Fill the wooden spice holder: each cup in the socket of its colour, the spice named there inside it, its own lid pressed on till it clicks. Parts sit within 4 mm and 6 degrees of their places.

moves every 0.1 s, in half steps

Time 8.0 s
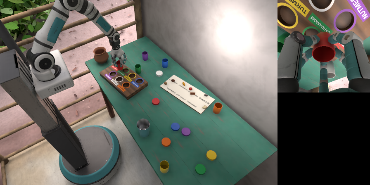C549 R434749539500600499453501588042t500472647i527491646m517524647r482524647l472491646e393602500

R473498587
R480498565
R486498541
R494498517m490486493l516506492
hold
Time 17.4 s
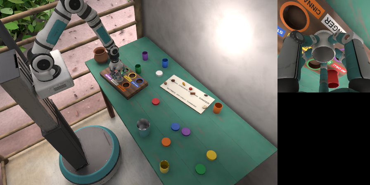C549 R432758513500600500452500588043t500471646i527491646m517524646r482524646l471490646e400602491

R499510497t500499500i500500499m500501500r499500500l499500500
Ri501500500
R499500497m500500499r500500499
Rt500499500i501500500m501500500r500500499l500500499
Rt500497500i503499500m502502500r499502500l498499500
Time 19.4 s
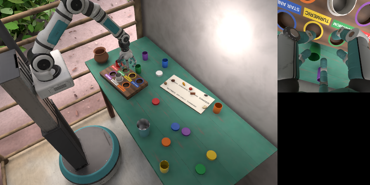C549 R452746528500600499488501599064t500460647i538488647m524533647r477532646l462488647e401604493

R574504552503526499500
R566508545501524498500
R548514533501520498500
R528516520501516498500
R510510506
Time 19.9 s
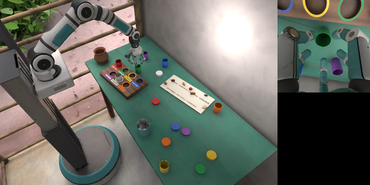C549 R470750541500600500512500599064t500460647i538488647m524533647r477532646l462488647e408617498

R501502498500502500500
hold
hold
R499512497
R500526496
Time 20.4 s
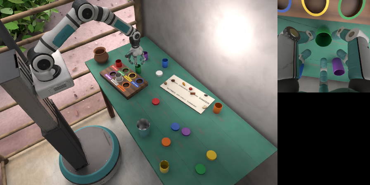C549 R470751541500600500513500599064t500460647i538488647m524533647r477532646l462488647e409619499

R499538494
R498544496
R499540497
R499532497t500502500i497501500m499498500r501499500l502501500
R498524496t500505500i494502500m497496500r503497500l505502500
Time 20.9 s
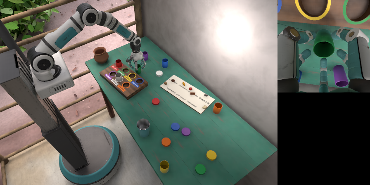C549 R470762541500600500513501599063t500461647i537488647m524532647r477532646l463488647e412626501

R499516497501500498500t500505500m497496500
Rt500505500i494502500m497496500r502497501l505502500
Rt500505500i494502500m497496500r502496501l505502500
Rt500505500i494502500m497496500r503496500l505501500
Rt500505500i494502500m497496500r504495500l505501500
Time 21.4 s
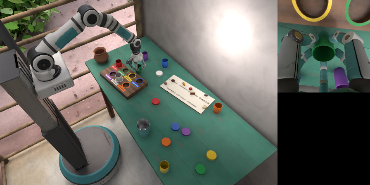C549 R470765541500600500513500599049t500469647i529491647m519526647r480527647l470490647e412628501

Rt500505500i499500499m496496500r504495499l501500500
Rt500502499i494501497m497497498r503496498l504501498
Rt500506497i488503495m494492496r506492496l510503496
Rt500510495i483505493m491488493r509487493l516505493
R498496496t500511495i483506492m491487493r509487493l516505493
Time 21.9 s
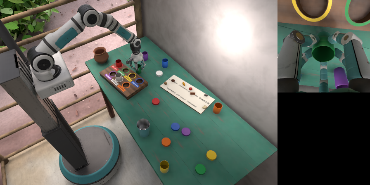C549 R470765541500600500513500599044t500471646i527491647m517524646r482525646l471491647e412628501

R497478498l516505493
R496456500m492488494
R485432505i484505493
R470424509
R445446515
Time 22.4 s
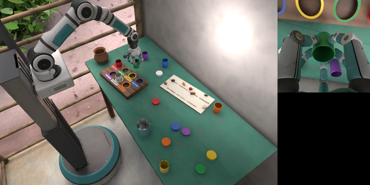C549 R465750543501600500513500599043t500472646i527492647m517524646r482525646l471491646e407617499

R422476514
R415492496
R418496472
R439498466
R461498472
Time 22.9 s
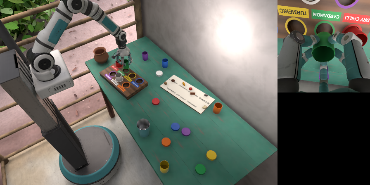C549 R445749539501600500513500599043t500472646i527492647m517524646r482525646l471491646e398606499

R481500485
R494500494m493487494
hold
hold
R499508494
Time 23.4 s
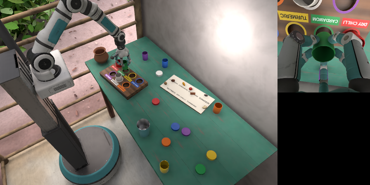C549 R444749538500600500513500599043t500472646i527491647m517524646r482524646l471491646e397604499

R499520494
R498528496
R499530497
R499528497
R498524496t500508497i488503495m495490496r506491496l512504495
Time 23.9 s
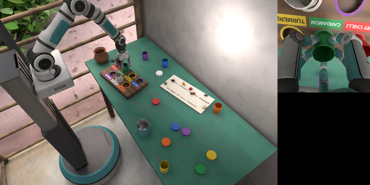C549 R444757538500600500513500599043t500471646i527491647m517524646r482525646l471491646e400609501

R499516497t500503499i496501499m498497499r502497499l504501499
R499510497t500499500i501500500m500501500r500501500l499500500
R499504497
Rt500499500m500500499r500500499
Ri500500499m501500500r500500499l499500500
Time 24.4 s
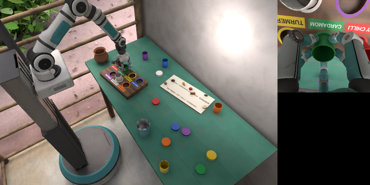C549 R444760538500600500513500599047t500469647i529491647m518526646r481526646l469490647e401611502

Rt500498500i502499500m502502500r498502500l497499500
Rt500493500i508497500m504506500r496505500l493498500
Rt500491500i510497500m505507500r495506500l493498500
Rt500494500i507498500m503504500r497504500l496498500
hold
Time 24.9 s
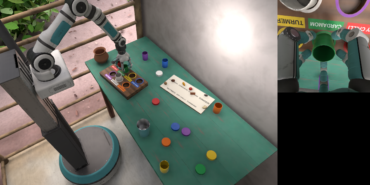C549 R444760538500600500513500599063t500461647i537488647m523532646r477532646l462488647e401611502

R499496497
R499484497
R500468500
R500450507
R498438515
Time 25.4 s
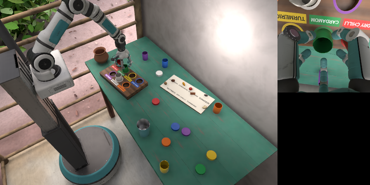C549 R444751539501600500513500599063t500461647i538488647m523532646r477532646l462487647e399607500

R499452531
R499476542
R500498538
R501510524
R499508509
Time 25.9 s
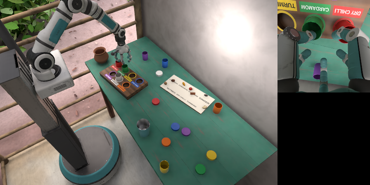C549 R444748549500600500513500599063t500461647i538488647m523532646r477532646l462487647e396607503

R499500502502502501500
hold
hold
hold
B503496500
B507489501
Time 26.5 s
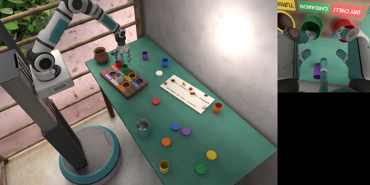C549 R444748549500600500514500599063t500461647i538488647m523532646r477532646l462487647e397608503

B513481502
B519473502
B524466502
B528459502
B531454503
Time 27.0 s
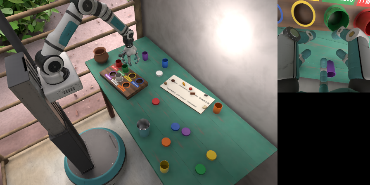C549 R461748541500600500513500599063t500461647i538488647m523532646r477532646l462487647e414608494

B534451503
B536448503
B538446504
B538445504
B538445504
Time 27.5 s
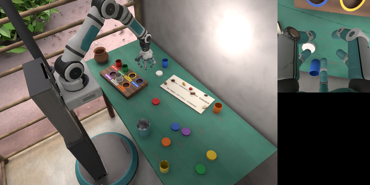C549 R488748528500600500512500599063t500461647i538488647m523532646r477532646l462487647e445608480

B536447503
B534451503
B531455503
B527460503
B523467502
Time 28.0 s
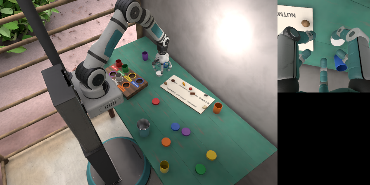C549 R519749514500600500511500599063t500461647i538488647m523532646r477532646l462487647e472607467

B518474502
B513482501
B507490501
hold
hold
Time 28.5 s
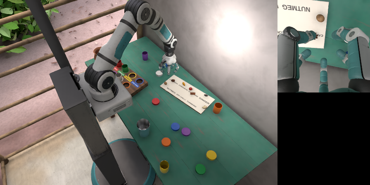C549 R528748510499600500510500599063t500461647i538488647m523532646r477532646l462487647e482607462

hold
hold
hold
hold
hold
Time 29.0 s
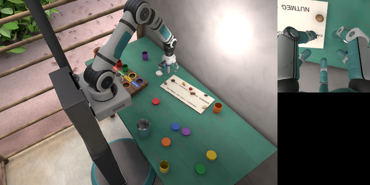C549 R528748510500600500510500599063t500461647i538488647m523532646r477532646l462487647e482608463

hold
R498498518
R499498542
R498498570500502500500
R496498592
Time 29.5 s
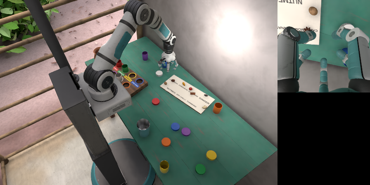C549 R528748519500600500511500599063t500461647i538488647m523532646r477532646l462487647e481611467

R495498604
R497498605
R499500599
R496502588
R497504564
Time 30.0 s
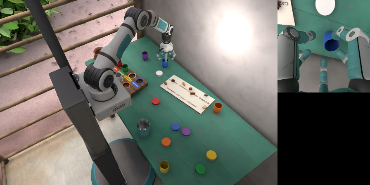C549 R527749547499600499511501599063t500461647i538488647m523532646r477532646l462487647e479627479

R497504541
R498502518
hold
hold
R499496497500502500500
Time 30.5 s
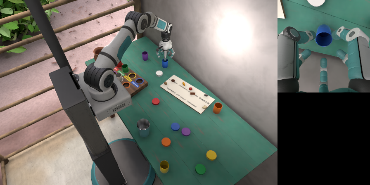C549 R526750553500600500511500599063t500461647i538488647m523532646r477532646l462487647e479632481

hold
R499506497
R499518497
R498532496
R498542496
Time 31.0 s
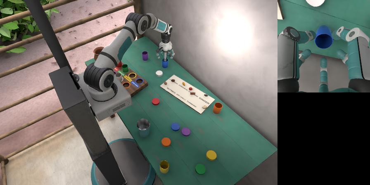C549 R526754553500600500512500599063t500461647i538488647m523532646r477532646l462487647e479635482

R498544496
R498536499
R499528497t500504500i496501500m498498500r502498500l504502500
R499518497t500505500i494502500m497496500r503496500l505502500
R499508497t500505500l505502500
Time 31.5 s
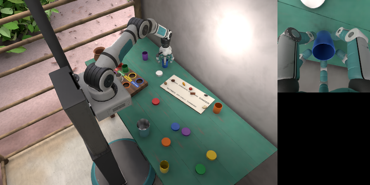C549 R526764553499600500512500599058t500464647i535489647m522530646r478531646l465489647e480642484

R498502496t500505500i494502500m497496500r502496500l505502500
Rt500505500i494502500m497496500r502496500l505502500
R499498497t500505500i494502500m497496500r503497500l505502500
Rt500505500i494502500m497496500r503497500l506502500
Rt500501500i499500499m501500500r503496500l501500499
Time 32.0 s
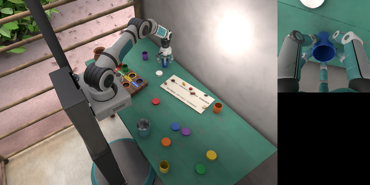C549 R526765553500600500512500599047t500470647i529491648m519526647r481526647l470491647e480643484

Rt500504498i493502497m497495498r503496498l507501497
Rt500508496i487504494m493490495r506491495l512503494
Rt500512495i482506492m489486493r509488494l517505493
R498486496m490487493r508488494l516505493
R495466492
R483446482
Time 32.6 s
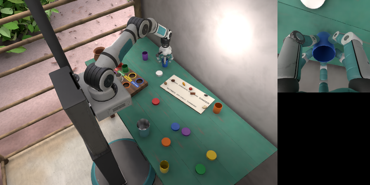C549 R526762553500600500512500599044t500472646i527492647m517525646r482524646l472492646e480640483

R462434466r509489494
R442438449
R428456435
R420476428500500500500
R419490427
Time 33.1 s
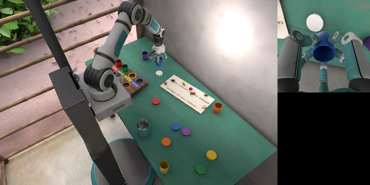C549 R510749539500600501512499599044t500472646i527492647m517525646r482524646l472492646e472614476

R419496427
R417498426i484504493m492487494
R417498426
R417498426
R420498428
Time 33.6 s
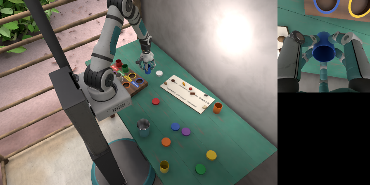C549 R487749519500600501512499599043t500471646i527492647m518525646r482524646l472492646e462600470

R425498431
R437498443
R455498459
R474500474
hold
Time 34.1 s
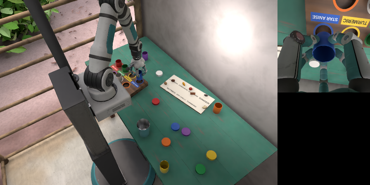C549 R473749506500600500512500599043t500471646i527492647m518524646r482524646l472492646e455594466

R498498496
hold
Rm491487493l515503494
R499504497
R499516494
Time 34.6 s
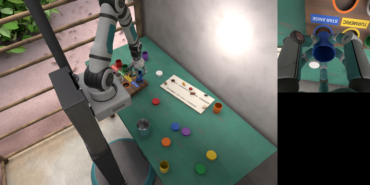C549 R472749506500600500512500599043t500471646i527491647m518524646r482524646l472491646e455594466

R497524493
R498530496
R499530497
R499526497
R499520497t500505498i492502497m496493497r505495498l508502497
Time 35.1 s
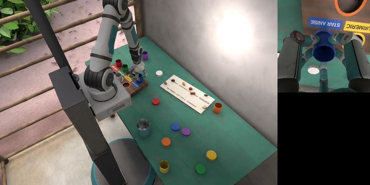C549 R472758505500600500512500599043t500471646i527491647m518524646r482524646l472491646e458599471

R498514496t500501500i499500500m500499500r500499500l501500500
R499508497t500499500i501500500m500501500r500501500l499500500
hold
Rt500499499i500500499m500500499r500500499l500500499
Ri500500499m501501499r499501499l499500499
Rt500495500i504498500m503504500r497504500l496498500
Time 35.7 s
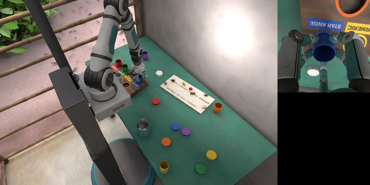C549 R472760505500600500512500599048t500469646i530491647m519526646r481526646l470491646e458601473

Rt500492500i510496499m505507500r494508500l491497500
Rt500493500r496507500l493497500
Rt500496500i505498500m502503500r498503501
R499488497l499499500
R499468497
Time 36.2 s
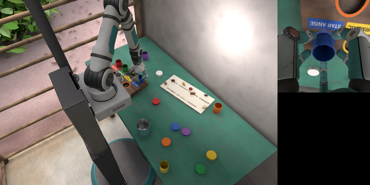C549 R472759505500600500512500599064t500461646i538487647m523532646r476533647l462488646e458601472

R504446493r501499500
R515424488
R537422476
R564446463
R582474450
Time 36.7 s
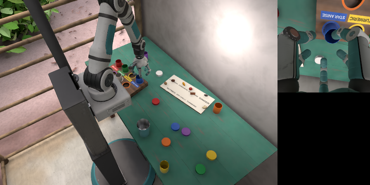C549 R480742501500600501512500599064t500461646i538487647m523532646r477532647l462488646e458589459

R592490445
R595498444
R595500444
R593498443
R594498442
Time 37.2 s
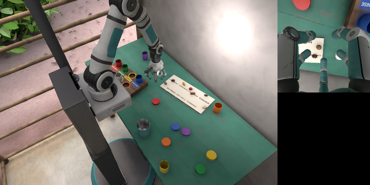C549 R506741486499600500512500599064t500461646i538487647m523532646r477532647l462488646e471590450

R594500442
R595500444
R595498444
R593498443
R593498443
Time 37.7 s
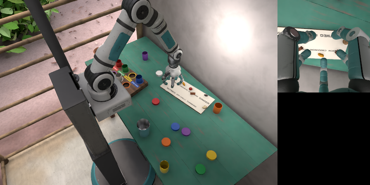C549 R533741471499600500512500599064t500461646i538487647m523532646r477532647l462488646e484594442

R593498443
R593498443
R595498444
R595498444
R593500443
